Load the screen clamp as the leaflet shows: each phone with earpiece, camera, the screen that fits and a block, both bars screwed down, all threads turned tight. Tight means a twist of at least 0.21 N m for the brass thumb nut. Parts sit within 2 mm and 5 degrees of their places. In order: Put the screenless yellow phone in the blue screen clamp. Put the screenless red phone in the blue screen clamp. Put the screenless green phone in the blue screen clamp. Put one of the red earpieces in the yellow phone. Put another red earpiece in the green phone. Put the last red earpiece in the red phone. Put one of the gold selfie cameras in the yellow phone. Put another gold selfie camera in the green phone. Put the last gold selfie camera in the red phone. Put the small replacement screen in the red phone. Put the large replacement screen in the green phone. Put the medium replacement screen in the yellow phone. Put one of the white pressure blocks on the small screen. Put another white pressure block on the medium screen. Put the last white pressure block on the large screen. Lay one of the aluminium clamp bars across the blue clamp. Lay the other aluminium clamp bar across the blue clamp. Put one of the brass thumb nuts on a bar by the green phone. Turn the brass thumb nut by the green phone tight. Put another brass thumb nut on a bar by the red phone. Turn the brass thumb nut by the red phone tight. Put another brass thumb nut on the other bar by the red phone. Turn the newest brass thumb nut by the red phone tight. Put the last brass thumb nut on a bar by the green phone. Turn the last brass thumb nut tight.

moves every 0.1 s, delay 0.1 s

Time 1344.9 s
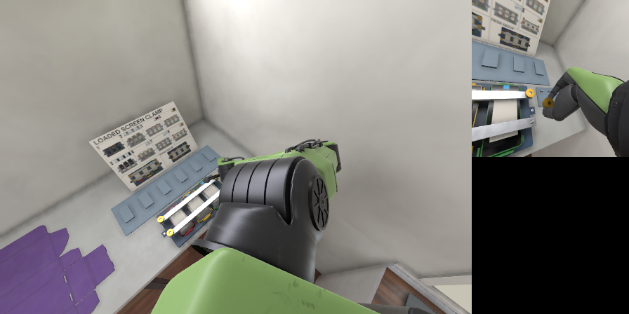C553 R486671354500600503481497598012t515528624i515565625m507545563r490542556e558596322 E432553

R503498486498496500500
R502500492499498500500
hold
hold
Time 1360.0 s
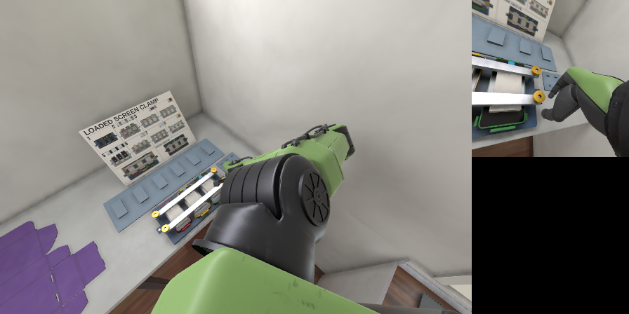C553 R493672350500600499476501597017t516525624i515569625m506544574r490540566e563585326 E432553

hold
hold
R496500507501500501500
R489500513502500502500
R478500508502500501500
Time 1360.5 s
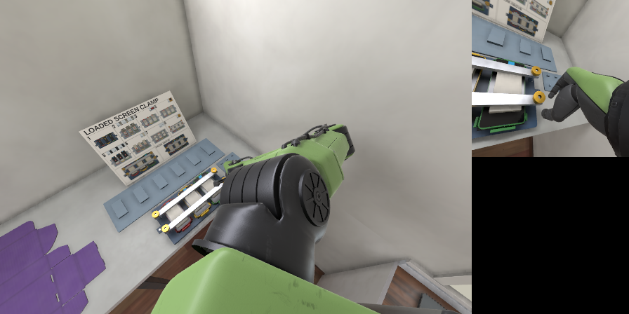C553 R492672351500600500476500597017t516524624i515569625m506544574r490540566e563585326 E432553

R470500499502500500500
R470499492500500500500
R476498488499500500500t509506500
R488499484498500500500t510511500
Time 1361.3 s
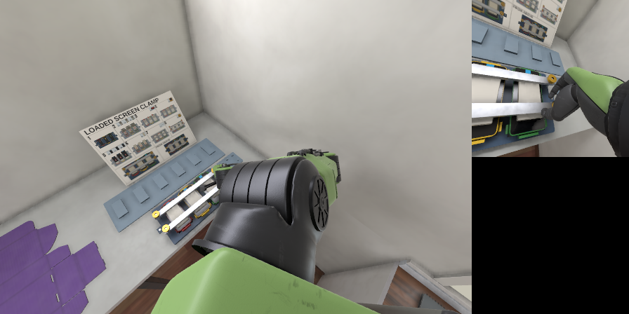C553 R482672345500600498476502597016t517526624i515569625m506544574r490540566e560600316 E432553

R530501508501500497500
R529502515501501497500
R518501517502501500500i499488498
R502500518502501502500i500495499
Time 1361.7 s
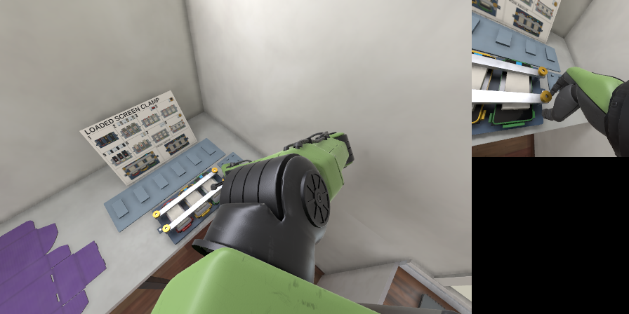C553 R492672347502600498475502597019t515525624i515573626m506544574r490540566e564588323 E432553

R488500516502500503500i500499500
R476500508502500502500
R470500499502500499500i500501500
R471499492
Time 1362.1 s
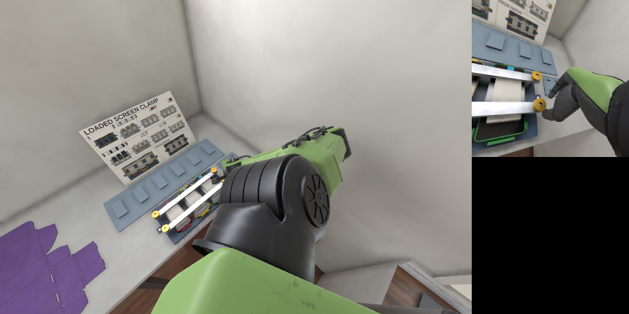C553 R489672353499600501476499597018t512523624i515569625m506544574r490540566e562589325 E432553

R476498488499500500500t509506500
R487499484498500500500t511511499
R500500480496500500500t505506499
R512500483t501501500
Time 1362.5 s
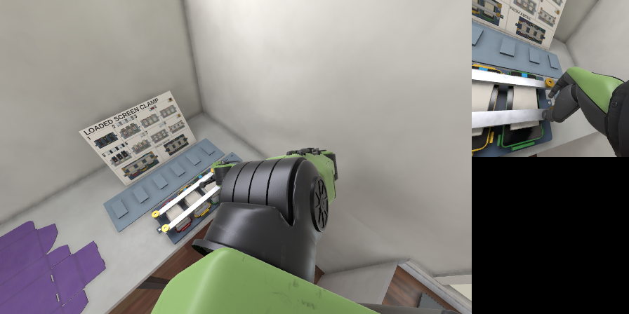C553 R481672349500600500476500597017t515524624i515569625m506544574r490540566e558601317 E432553

R519499490498500500500t499499500
R525500500500500499500
R530502508500501497500t499499500i499499500
R529502515501501497500i497494499
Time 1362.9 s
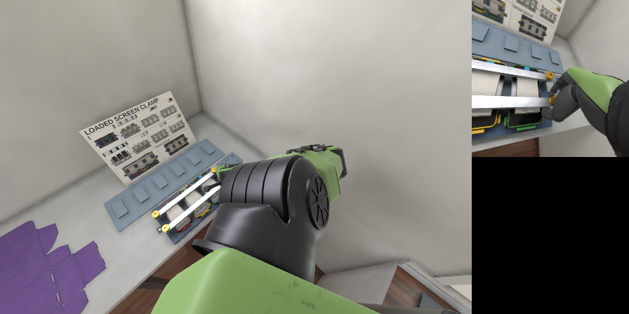C553 R485671344499600497475502597019t516525624i517575626m506544574r490540566e562595319 E432553

R518501516502501500500i499488499
R506500511
Ri500499500
hold
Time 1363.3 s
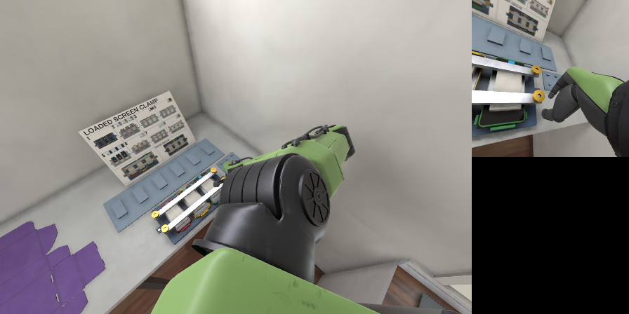C553 R493672350501600499476501597017t515524624i515568625m506544574r490540566e562585326 E432553

R499499500i500501500
R499499501
R495500507501500502500
R489500512502500503500
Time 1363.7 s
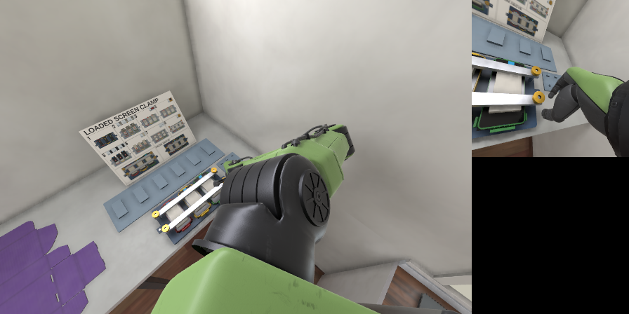C553 R493672351501600499476501597017t515525624i515569625m506544574r490540566e563585326 E432553

R479500507502500501500
R471500499502500499500
R470499491
R475498488499500500500t509506501
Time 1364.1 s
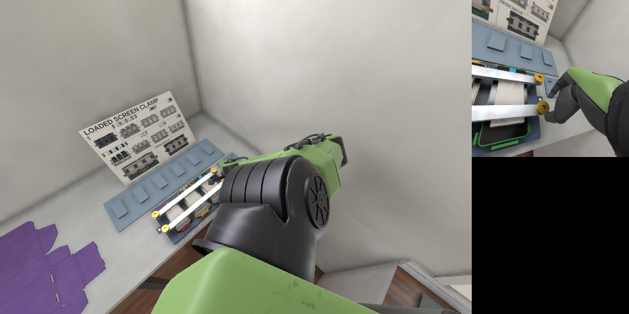C553 R486672353500600502476498597022t505520623i515569625m506544574r490540566e560593322 E432553

R485499483497500501500t514510501
R499500480496500500500t507506500
R512500483t502501500
R519499490t499499500
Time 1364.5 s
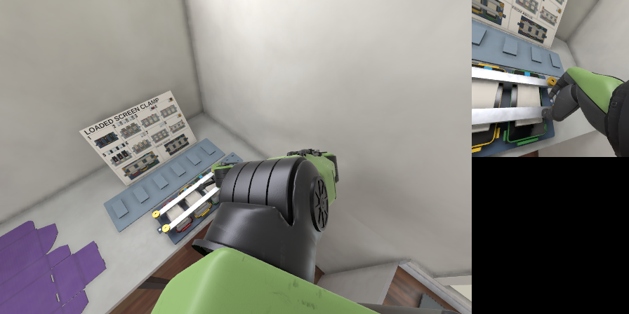C553 R481672346500600499476501597016t516526624i515569625m506544574r490540566e559601316 E432553

R525500500500500499500
R530502508500500497500
R530502516501502497500t499499500
R527503522502503498500i495496499
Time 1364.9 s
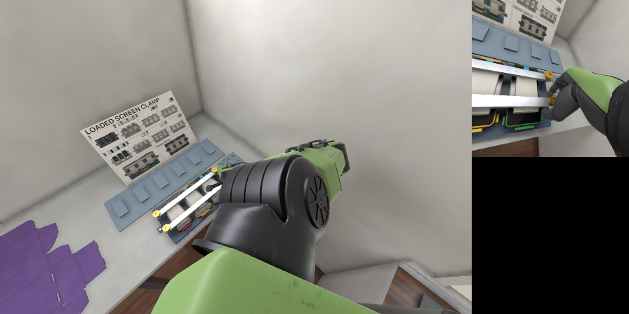C553 R488671345499600497473502596018t516525624i520572626m506544574r490540566e565592321 E432553

R513501521502502502500i496491499
R494500517502501503500i499498500
R474500507503500501500
R465500498502500499500
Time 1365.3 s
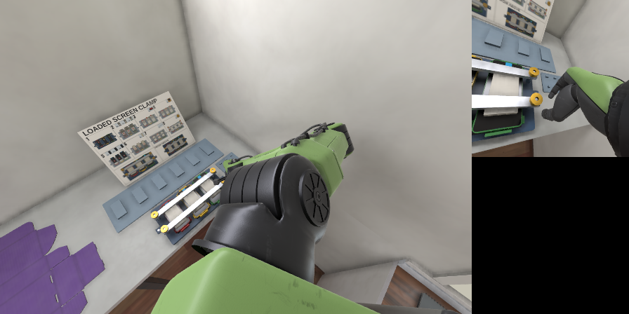C553 R490672353498600500476500597017t515524624i515569626m506544574r490540566e561585326 E432553

R470499491
R476498488499500500500t509503501
R483497482497500501500t516505502
R494498478497500500500t514509500
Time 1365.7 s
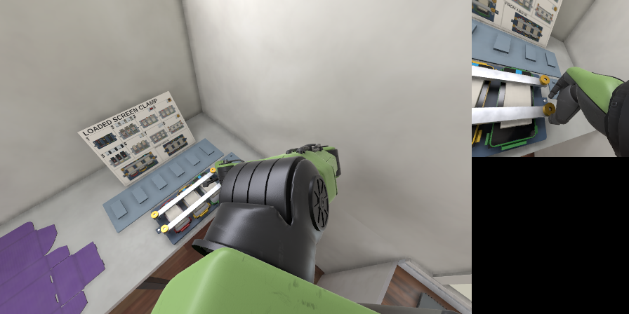C553 R481672350500600501475499597023t502518624i515569626m506544574r490540566e557599318 E432553

R509500482497500500500t507503500
R520500491t502499500
R528500501500501499500
R530501508501501497500t499499500
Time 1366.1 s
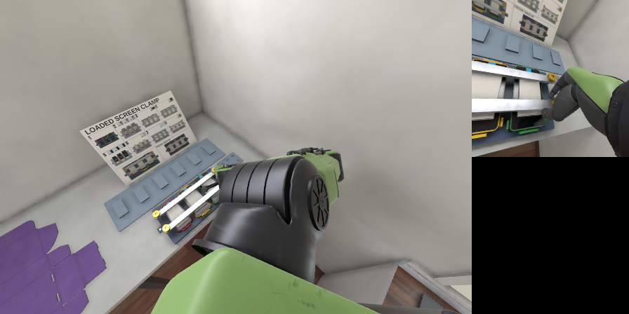C553 R484672344499600497475502597016t516526624i515569626m506544574r490540566e561598317 E432553

R529502516
R526503520502502498500
R509500512501495501500i498492498
R494500502500488500500i500498499
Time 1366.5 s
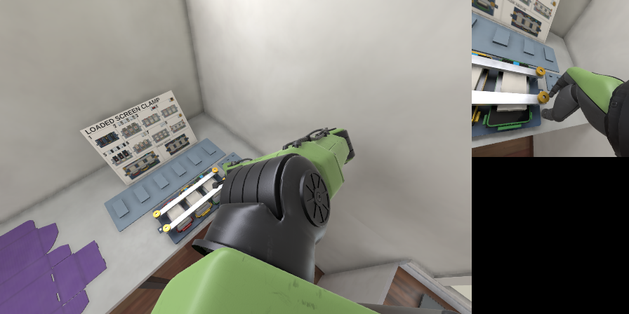C553 R493672349501600499475501597017t516525624i515570626m506544574r490540566e564586325 E432553

R483500496500483499500i500501500
R482500496501482499500i500501500
R488501497501482499500
R494501498500484500500
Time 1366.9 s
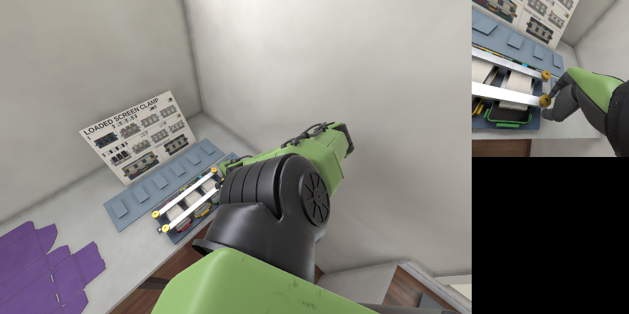C553 R489672349502600500456501590017t515525624i515569625m506544574r490540566e563584327 E432553

R498500499500490500500
hold
hold
hold
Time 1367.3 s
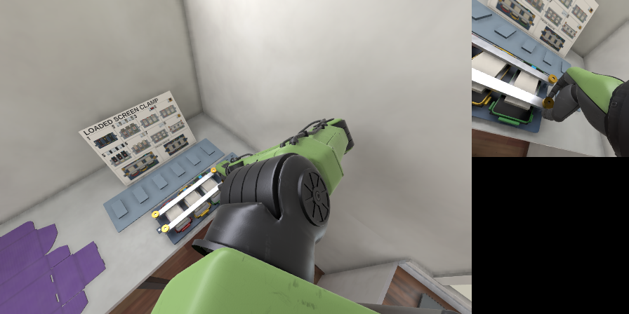C553 R486672349502600500442501582017t515525624i515569625m506544574r490540566e562582328 E432553

Rt500504500i500498500
Rt500505500i500497500
hold
Rt500501500i500497500
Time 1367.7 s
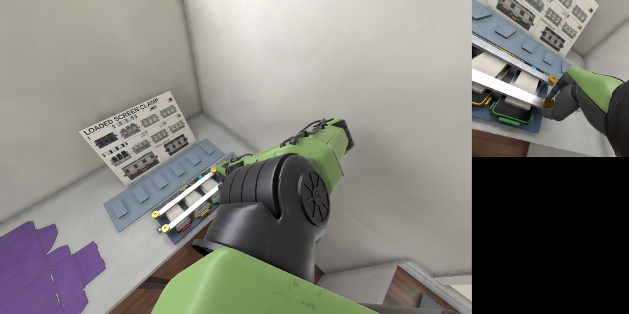C553 R486672349502600500442501582013t516527624i515568625m506544574r490540566e562582329 E432553

R500500500t500499500i500496500
Rt500507498i501495499
Rt502522493i503481494m500500497r500500497
Rt503534486i505470487
Rt504536484i506467485m500500497r500500497
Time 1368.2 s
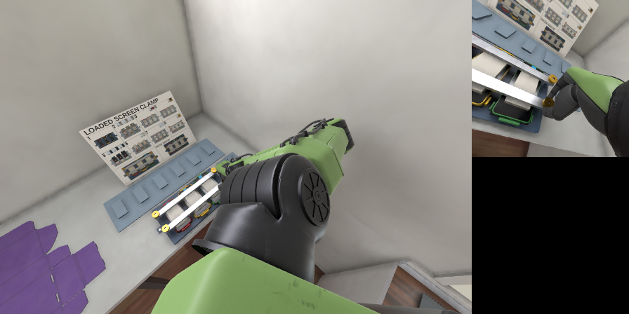C553 R486672349502600500443501582010t516529624i516565625m506544573r490540565e562582329 E432553

Rt504536484i506467484m500500497r500500497
Ri506467484m500500497
Rm500500497r500500497
R500500500500502500500t504536483m500500497r500501497
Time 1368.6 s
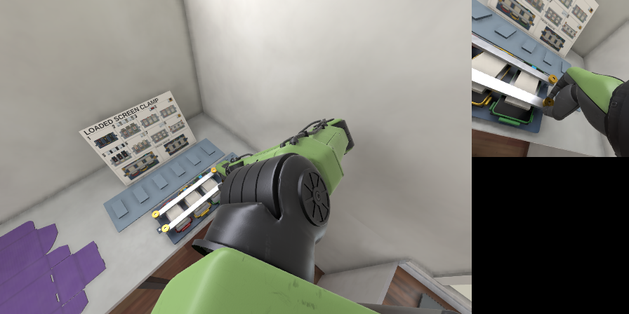C553 R486672349502600500443501582009t515530624i515564625m506544569r490540561e562583329 E432553

R500500500500506501500
R500500500500509501500m500500497r500501497
R501500501500510501500
R501500501500510501500m500500497r500501498
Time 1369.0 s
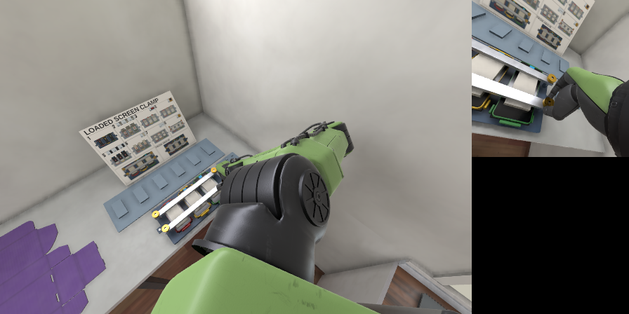C553 R486672349502600500448501586009t514531624i516565625m506544566r490541558e562585327 E432553

R501500501500510500500
R502500501500510500500
R502500501500510500500t508536483m500501499r500501500
R502500501500510500500
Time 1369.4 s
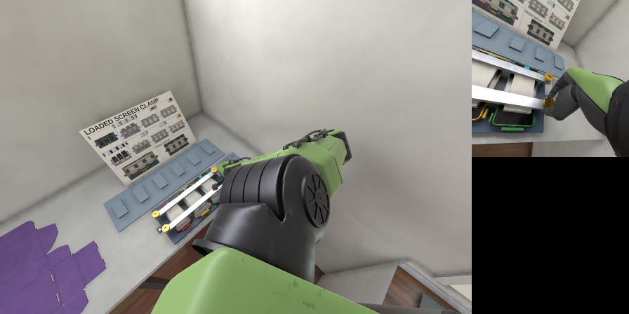C553 R487672349500600500461501592009t512531624i516564625m506544563r490542556e562589324 E432553

R502500501500510500500
R503500501500510500500t511536483
R503500501500511500500
R503500501500511499500
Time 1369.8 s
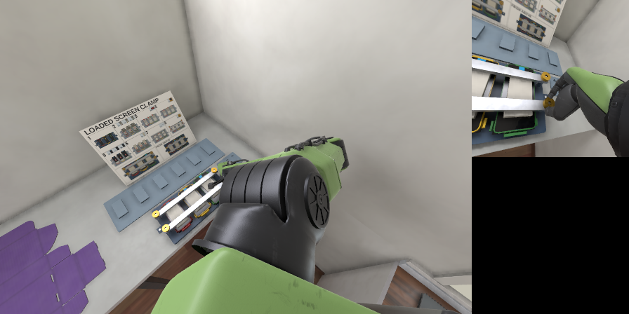C553 R487672349499600499473500596009t510531624i517564625m506545562r490543556e562593322 E432553

R503500501500511499500t513536483
R503500501500509499500
Rt516536483
hold
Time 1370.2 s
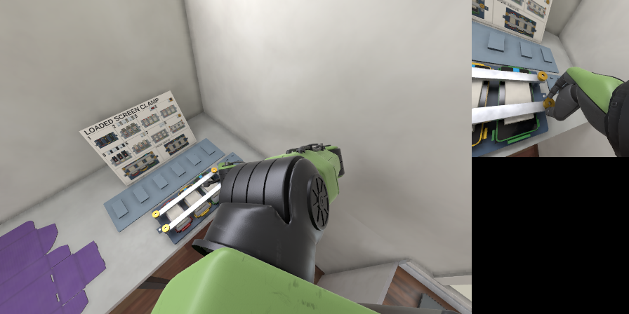C553 R487672349499600499486501599009t508531623i518564625m506545562r490543556e561597319 E432553

Rt518537483
hold
R504500501500503500500
R504500501500507500500t519537482
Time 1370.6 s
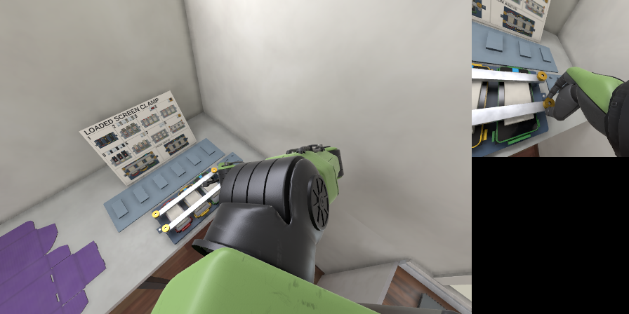C553 R487672349500600499487501599009t509531624i518564625m506545562r490543556e560598319 E432553

R504500501500510499500
R503500500500511499500
R503500500500511499500
R503500500500512500500
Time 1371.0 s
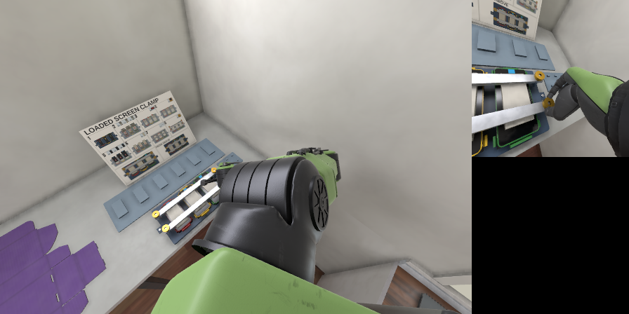C553 R487672349499600499497501600009t510530624i518564625m506545562r490543556e559600317 E432553

R503500500500510500500t519538481i504468485
hold
hold
hold
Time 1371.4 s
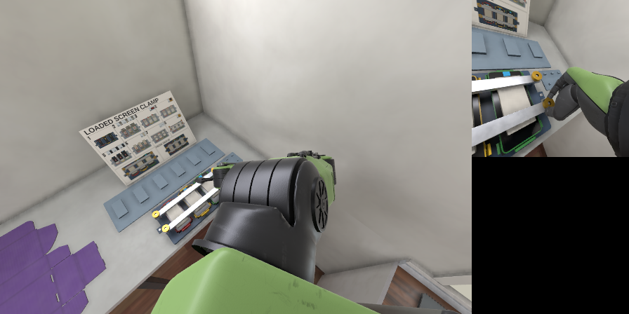C553 R487672349499600499507501600009t510530624i517564625m506545562r490543556e557603315 E432553

R503500500500506499500t520538481i505469486
R503500500500510499500
R503500499500512499500
R502500499500512499500
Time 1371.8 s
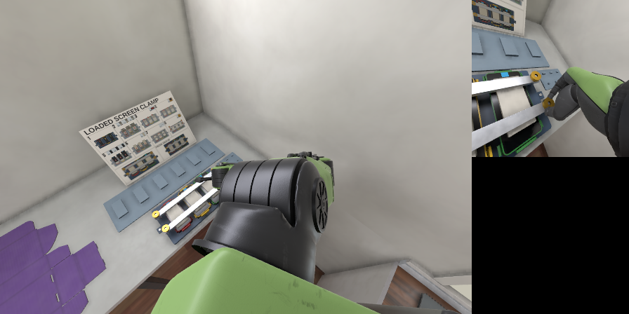C553 R487672349499600499512501599010t511530624i516564625m506545562r490543556e556605315 E432553

R502500500500512499500
R501500499500511500500
Ri506471487
R493500502
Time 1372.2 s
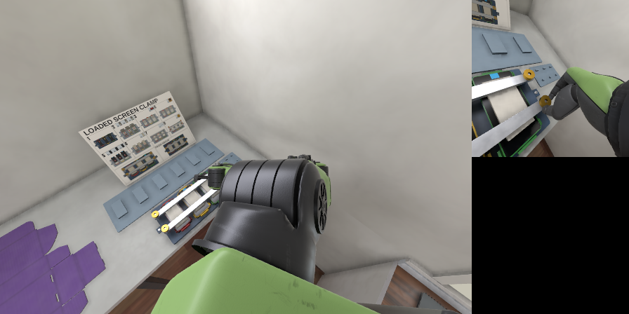C553 R487672349500600499527501596008t518531624i515563625m506545562r490543556e552608313 E432553

Rt512535482
hold
hold
R498500500500500500500 B500500500
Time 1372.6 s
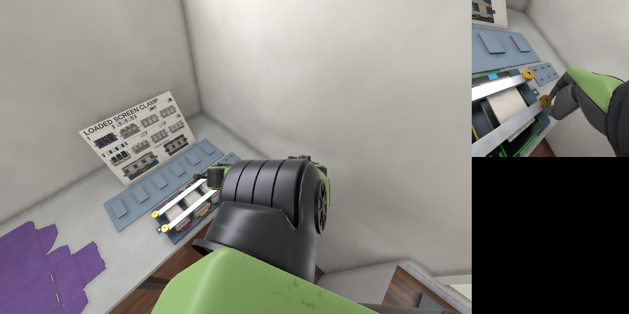C553 R488672349501600499528501596007t517532624i515563625m506545562r490543556e552608313 E432553

hold
R497500501
Rt499532485i506473486
hold
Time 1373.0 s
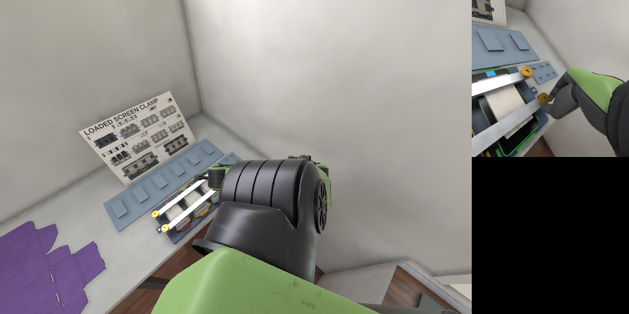C552 R489672348502600498528501596002t523534623i516558624m506545562r490543556e553608313 E432553

Rt500533484i506472485
hold
Rt506517491i505476487
Rt505508495i504482491m500500502r500500501
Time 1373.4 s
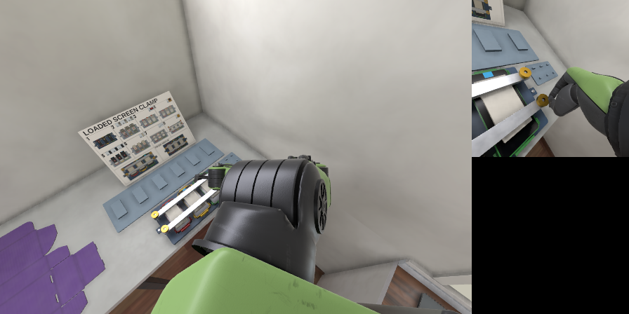C553 R489673348502600498529501596000t512552617i517554622m506545562r490543556e552608312 E432553

Rt504490502i501498499m500497504r500498505
Rt502471507i499515504m500499509r500499505
Rt502468506i499520504m500500510r500498507
Rt502463508i499520504r500499505
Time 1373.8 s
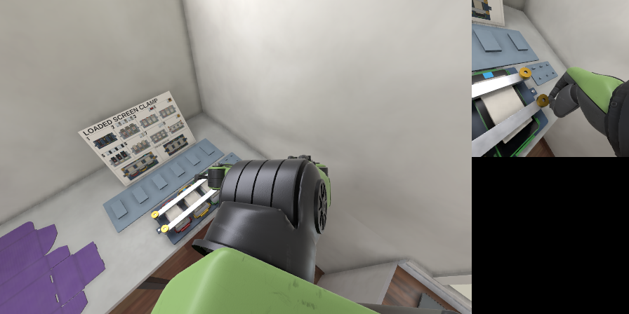C553 R489673348502600499529501596000t511550615i516558624m506543567r490541560e552608312 E432553

Rt508472504i500508501m500500502r500499504
Rt503493502i500501500m500500501
R502501501t501504500i500497499
Rt499508500
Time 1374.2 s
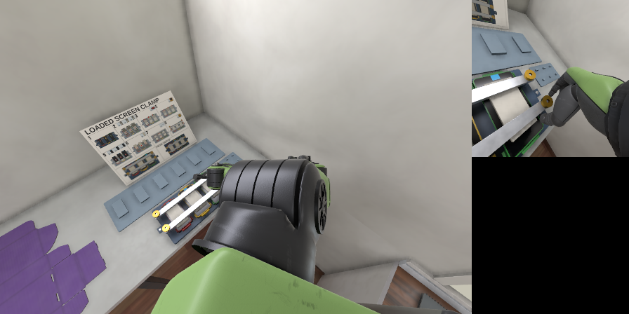C553 R488672348501600499528501596032t515513624i516575627m506543573r490540566e553608313 E432553

R501500500
Rt500503500i500499499
hold
Ri499499500
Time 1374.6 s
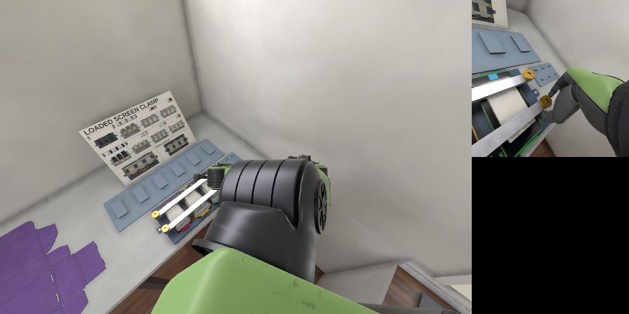C553 R488672349501600499528501596023t515521624i516573626m506544574r490540566e553608313 E432553

R499500500t500501501i499499500
hold
hold
hold
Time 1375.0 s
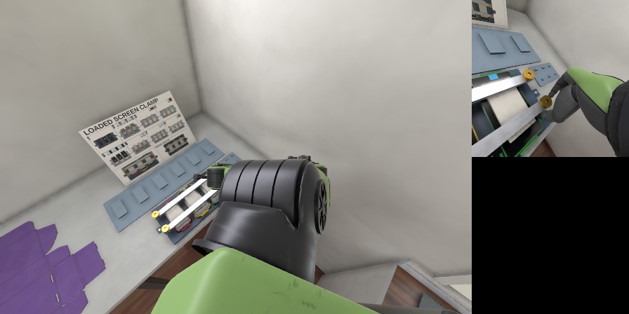C553 R488672348501600499528501596021t515522624i515572626m507544574r490540566e553608313 E432553

hold
R500498500
R500493499e500493500
R500485499e500485500
R500478500e500479500
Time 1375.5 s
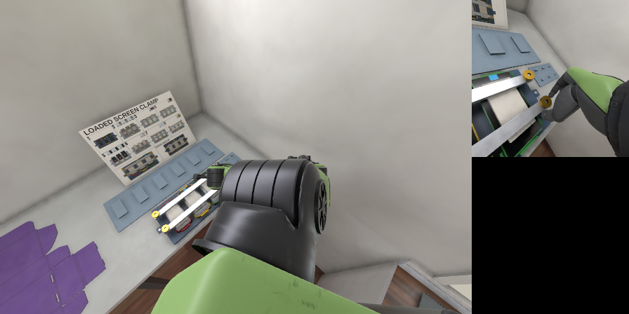C553 R488672348501600499528501596021t515522625i515572626m507544574r490540566e553608313 E432553

R500476500e500477500
R500479501e500478500
R500487500e500486499
hold
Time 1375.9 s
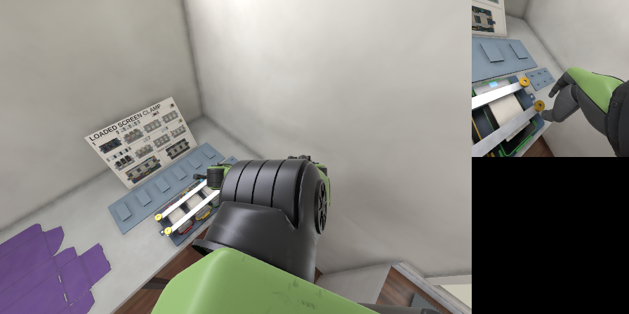C553 R488672348501600499528501596021t515522625i515572626m507544574r490540566e553608313 E432553

hold
R500500500
hold
hold
R505490494501500500500t500493500i500507500
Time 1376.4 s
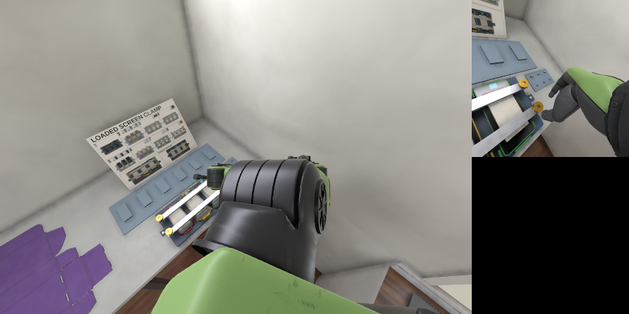C553 R488672348501600499528501596021t515522625i515572626m507544574r490540566e553608313 E432553

R511480489502500499500t500485500i500515500
R517470483503500499500t500479500i500521500
R519466479504500499500
R517469480503500500500
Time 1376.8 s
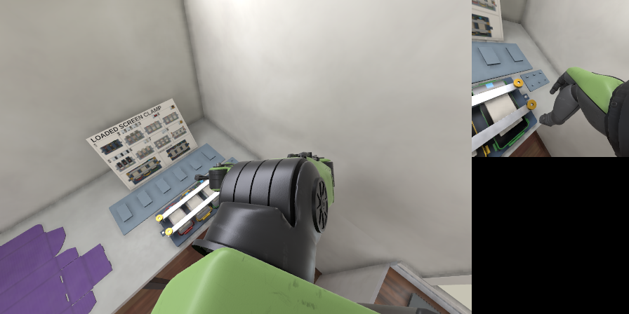C553 R492665345501600502528498596042t515508625i515587626m507544574r490540566e557603315 E432553

R513476484502500500500
R508484490501500499500
R505490493
hold
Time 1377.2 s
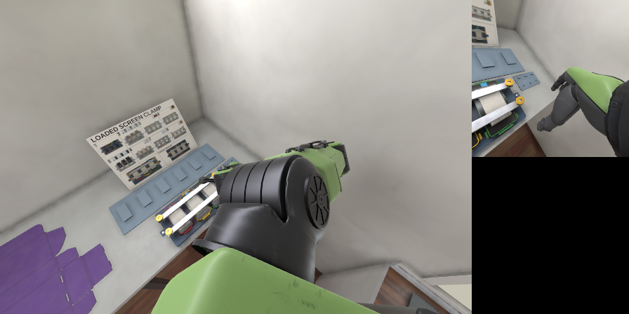C553 R498655338502600506528494596054t515500625i515594626m507544574r490540566e562594320 E432553

R501499499500500500500
hold
hold
hold
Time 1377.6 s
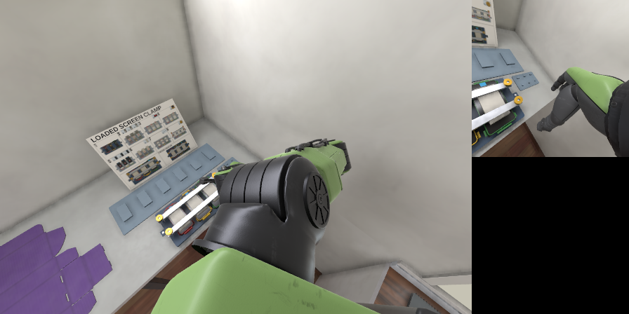C553 R498653338502600506528494596054t515499625i515594626m507544574r490540566e563593320 E432553

hold
hold
hold
hold
